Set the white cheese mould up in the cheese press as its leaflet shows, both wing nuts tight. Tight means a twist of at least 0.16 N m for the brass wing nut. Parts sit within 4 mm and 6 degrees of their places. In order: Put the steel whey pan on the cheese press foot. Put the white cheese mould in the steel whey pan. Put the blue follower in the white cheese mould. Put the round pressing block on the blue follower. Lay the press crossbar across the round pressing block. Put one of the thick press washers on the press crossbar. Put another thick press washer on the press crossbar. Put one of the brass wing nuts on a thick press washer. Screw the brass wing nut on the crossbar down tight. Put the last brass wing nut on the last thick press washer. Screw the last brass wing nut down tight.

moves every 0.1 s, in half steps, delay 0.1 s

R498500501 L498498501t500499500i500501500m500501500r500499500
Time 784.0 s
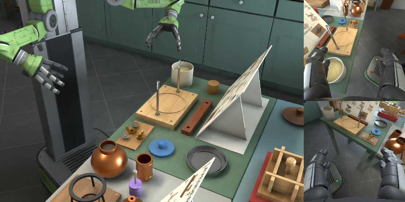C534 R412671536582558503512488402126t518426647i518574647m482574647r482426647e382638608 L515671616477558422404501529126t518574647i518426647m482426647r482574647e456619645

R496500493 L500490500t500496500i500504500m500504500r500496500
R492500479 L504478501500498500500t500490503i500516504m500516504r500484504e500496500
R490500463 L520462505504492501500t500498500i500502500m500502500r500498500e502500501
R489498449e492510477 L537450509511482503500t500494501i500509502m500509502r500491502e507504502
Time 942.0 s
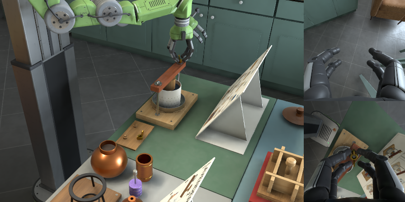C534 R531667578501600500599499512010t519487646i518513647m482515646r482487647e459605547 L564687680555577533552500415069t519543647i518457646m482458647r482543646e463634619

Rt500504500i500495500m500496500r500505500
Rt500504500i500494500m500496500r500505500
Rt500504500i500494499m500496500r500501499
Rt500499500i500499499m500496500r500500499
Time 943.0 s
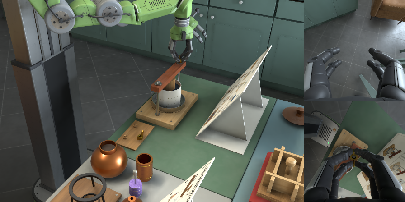C534 R531667578501600500599499512000t519492646i518506646m482506646r482492646e459605547 L564687680555577533552500415069t519543647i518457646m482458647r482543646e463634619

Ri500463473
Rr500536475
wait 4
R495494497
hold
hold
hold
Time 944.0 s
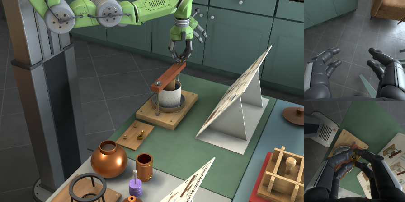C534 R531667578501600500599499512000t519493646i518506646m482506645r482492645e459605547 L564687680555577533552500415069t519543647i518457646m482458647r482543646e463634619

R496494499500526500500
R496494499500558500500
R496494499500584500500
R496494499500600500500
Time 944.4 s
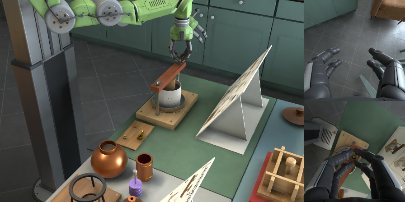C534 R531667577501600500599499484000t519493646i518506646m482506645r482493645e459603547 L564687680555577533552500415069t519543647i518457646m482458647r482543646e463634619

R496494499502596499500
R496494499502584499500
R496494499500578500500
R496494499500576500500
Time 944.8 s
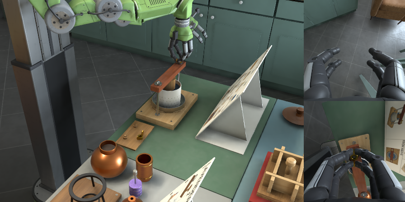C534 R531667577500600500562500421000t519492646i518506646m482506646r482493645e459599547 L564687680555577533552500415069t519543647i518457646m482458647r482543646e463634619

R496494499502576499500
R496494499502572499500r500534477
R496494499500556500500i500466475r500532478
R496498499500492500500i500469477r500528480
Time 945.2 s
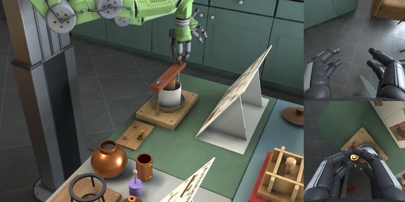C534 R531667577501600501522500402000t517488647i518502645m482511647r482497644e459597547 L564687680555577533552500415069t519543647i518457646m482458647r482543646e463634619

Rt502531482i500472479m500458472r500526482
hold
Ri500468477r500529480
hold
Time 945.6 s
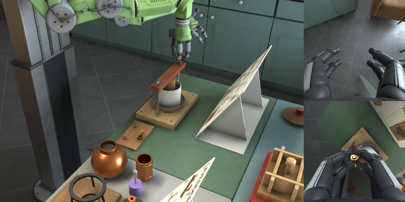C534 R531667577500600501531500405000t518490646i518503645m482509646r482496645e459597547 L564687680555577533552500415069t519543647i518457646m482458647r482543646e463634619

Rt501524487i500474483m500467480r500524485
Rt500510496i500489495m500486494r500510495
Rt500499500i500501500m500500501r500499500
Rt500499500m500501500
Rt500499500i500501500m500501500r500499500
Rt500498499i500501499m500501499r500498499
Rt500495499i500506499m500504499r500494500
Rt501493500i500513500m500507499r500490501
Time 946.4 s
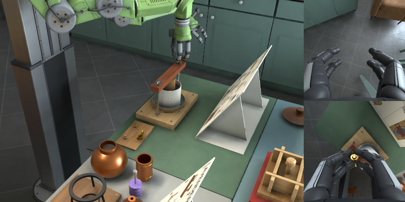C534 R531667577500600501530500405006t518485646i518507645m482513647r482492645e459597547 L564687680555577533552500415069t519543647i518457646m482458647r482543646e463634619

Rt501496500i500512501
Rt500499500i500507501m500503500r500494501
R498496499t500501500
R498484499e500502500
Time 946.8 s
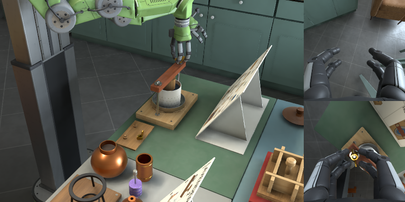C534 R531667577500600501530500405020t518481646i518517646m482519646r482483646e459597547 L564687680555577533552500415069t519543647i518457646m482458647r482543646e463634619

R496470499e498506501 Le502502501
R492462492e495508497 Le502498501
R487460483e492508492 Le502494501
R475462459500496500500e477522477 Le502494501
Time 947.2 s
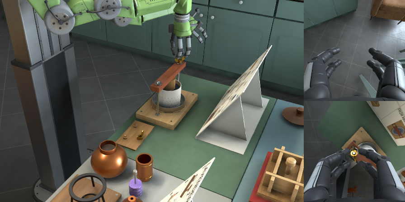C534 R530660576501600501530500405020t518482646i518517646m482519646r482483646e457599546 L564687680555577533552500415069t519543647i518457646m482458647r482543646e463634619

R460466434500492500500e462526465
R449476416500484500500e451520455 Le502502501
R444482405499478502500e447516454
R441492402499476502500e445520455
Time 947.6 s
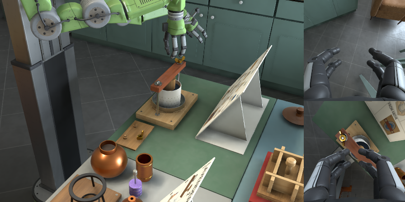C534 R521655559502600501540500408020t518482646i518518646m482519646r482483646e446604537 L564687680555577533552500414069t519543647i518457646m482458647r482543646e463634619

R442498404499476502500e445520456
R442506406499476502500e447528462 Le502498501
R444512405499476502500e450536466 Le502496501
R445522407499476502500e451536470 Le502496499
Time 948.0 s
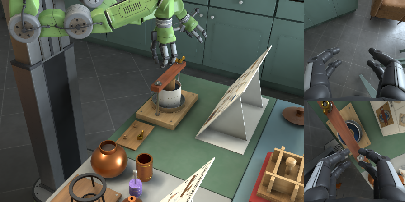C534 R509655539502600501555500417020t518482646i518518646m482519646r482483646e434611528 L564687680555577533552500414069t519543647i518457646m482458647r482543646e464633619

R446530411499476502500
R450534420499478502500
R456538429499480502500
R463542437498482501500
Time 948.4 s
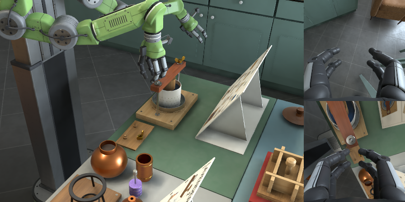C534 R499662522501600501568500427020t518482646i518518646m482519646r482483646e424618523 L564686680555577533552500414069t519543647i518457646m482458647r482543646e464633619

R467546447498482501500
R471550452498482501500
R471556454498484501500
R475560461498484501500
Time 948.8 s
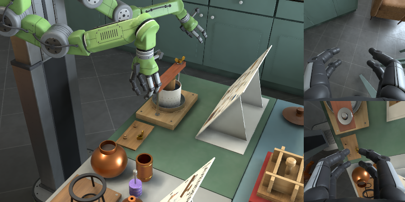C534 R493675510500600501578500437020t518482646i518518646m482519646r482483646e418625521 L564687680555577533552500415069t519543647i518457646m482458647r482543646e464633619

R477564467500484500500
R480570472500482500500
R483576475498482501500
R489580482498486499500
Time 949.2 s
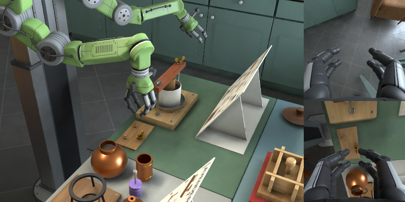C534 R489691504499600500585501448020t518482646i518518646m482518646r482483646e415632520 L564687680555577533552500415069t519543647i518457646m482458647r482543646e464633619

R491580488499490498500
R494564493499494498500
R496542499
R498522501
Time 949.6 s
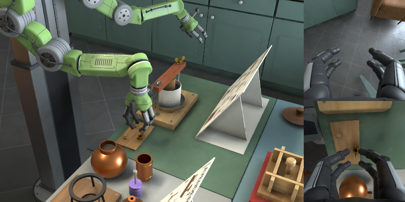C534 R489702503500600500587500451020t518482646i518518646m482518646r482483646e414636520 L564687680555577533552500415069t519543647i518457646m482458647r482543646e464633619

hold
hold
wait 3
R498500501
R498502501
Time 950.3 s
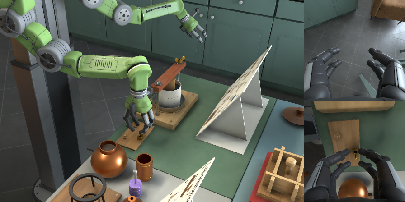C534 R489703503500600500587500451020t518482646i518518646m482518646r482483646e414636520 L564687680555577533552500415069t519543647i518457646m482458647r482543646e464633619

hold
hold
hold
R499506498500498500500
R503514497
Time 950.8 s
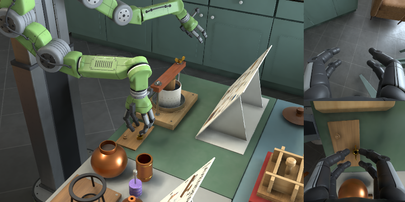C534 R489704503500600500588500452020t518482646i518518646m482518646r482483646e414637520 L564687680555577533552500415069t519543647i518457646m482458647r482543646e464633619

R503524497
R501532498
R498528499
R496518499
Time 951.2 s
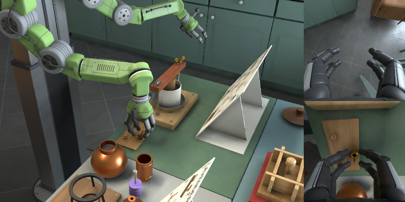C534 R490710503500600500588500452020t518482646i518518646m482518646r482483646e415638520 L564687680555577533552500415069t519543647i518457646m482458647r482543646e464633619

hold
hold
hold
Rt500502500i500499500m500498500r500502500
Rt500505500i500497500m500496500r500504500
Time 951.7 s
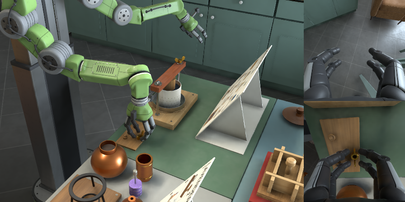C534 R490711503500600500588500452019t518482646i518517646m482518646r482483646e415638520 L564687680555577533552500415069t519543647i518457646m482458647r482543646e464633619

hold
Rt500505500i500497500m500496500r500504500
R498500501t500505500i500497500m500496500r500504500
Rt500505500i500497500m500496500r500504500
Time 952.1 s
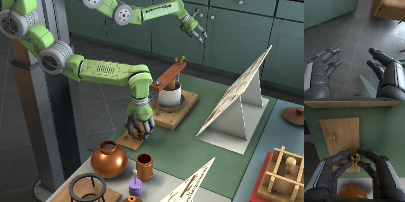C534 R490711503500600500588500452010t518488646i518514646m482514646r482487646e415638520 L564687680555577533552500415069t519543647i518457646m482458647r482543646e464633619

Rt500505500i500497500m500496500r500504500
Rt500505500i500496500m500496500r500504500
Rt500504500m500496500r500504500
Rt500499500i500501500m500495500r500505500
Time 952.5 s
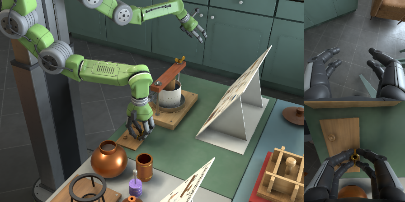C534 R490711503500600500588500452002t518494647i518511646m482510647r482491647e415638520 L564687680555577533552500415069t519543647i518457646m482458647r482543646e464633619

Rt500504498i500496498m500495498r500505498
Rt500510495i500487494m500487493r500513493
Rt500515492i500479490m500480488r500520488
Rt500515492i500478489m500478488r500521488
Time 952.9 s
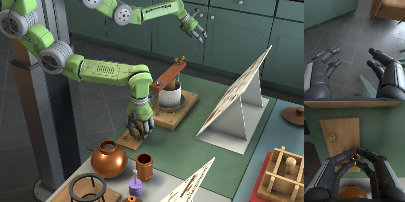C534 R490711503500600500588500452000t518495646i518510646m482508646r482493646e415638520 L564687680555577533552500415069t519543647i518457646m482458647r482543646e464633619

Rm500479489
Ri500479490
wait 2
R498484499500498500500
R498466499500494500500
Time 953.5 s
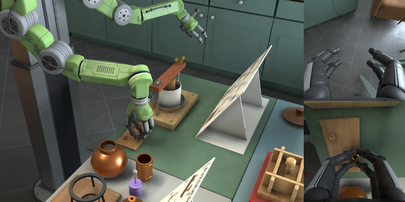C534 R490711503500600500588500452000t518495646i518510646m482508646r482494646e415638520 L564687680555577533552500415069t519543647i518457646m482458647r482543646e464633619

R500444500500474500500
R501426504500452500500
R502422508500432500500
R503428512500418500500
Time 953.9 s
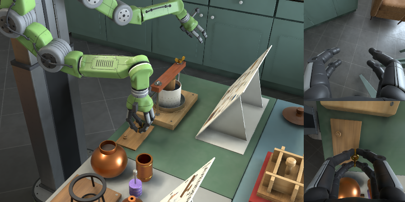C534 R490698503501600500597499475000t518495646i518510646m482508646r482494646e414635520 L564687680555577533552500415069t519543647i518457646m482458647r482543646e464633619

R506432515501412502500
R509432518501410502500
R512434522501410502500
R512436524500412500500
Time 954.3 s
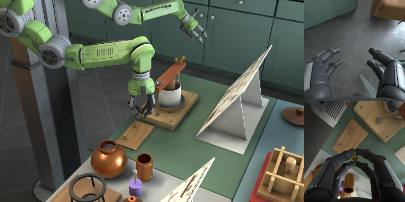C534 R492684507501600500592500539000t518495646i518510646m482508646r482494646e417632521 L564687680555577533552500415069t519543647i518457646m482458647r482543646e464633619

R513438527500412500500
R515440533501412502500
R517444535501412502500
R520446538500412500500e526464506 Le500508500
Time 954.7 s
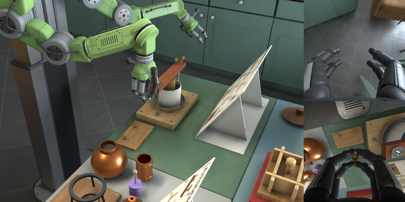C534 R495671513500600500550500587000t518495646i518510646m482508646r482494646e422628521 L564687680555577533552500415069t519543647i518457646m482458647r482543646e464633619

R522452544500414500500e525454508 Le500510500
R522456546500414500500e525456510 Le500506500
R525464549502416499500e530468511 Le500504500
R526472551502422499500e530474513 Le500504500
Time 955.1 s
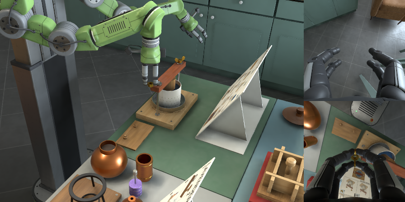C534 R502660524500600500480500598000t518495646i518510646m482508646r482494646e427619523 L564687680555577533552500415069t519543647i518457646m482458647r482543646e464634619

R525488547500438500500e530488513
R519506541500458500500e524504512 Le500496500
R510520524502478499500e514514507
R504522509e503512503
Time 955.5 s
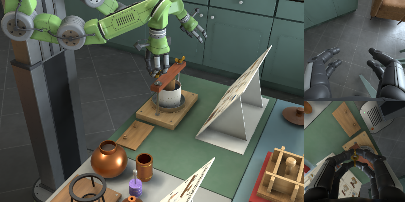C534 R506661533500600500448500585000t518495646i518510646m482508646r482494646e432618526 L564687680555577533552500415069t519543647i518457646m482458647r482543646e464634619

R499518502
R496504501499500498500
hold
hold
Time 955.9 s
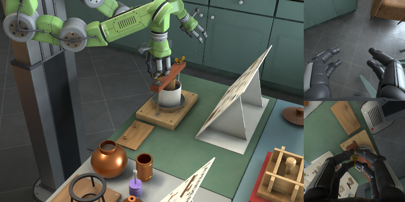C534 R506663533500600500447500585000t518495646i518510646m482508646r482494646e432620526 L564686680555577533552500415069t519543647i518457646m482458647r482543646e464635619

R499506498
R501514496
R499514496
R498510499
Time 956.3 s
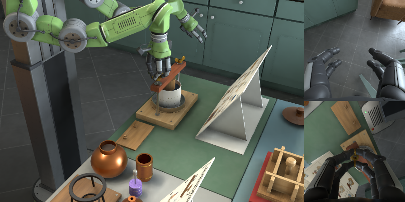C534 R507665533500600500447500585000t518495646i518510646m482508646r482494646e432621526 L564687680555577533552500415069t519543647i518457646m482458647r482543646e464635619

R496506499
hold
hold
R497500497500524500500
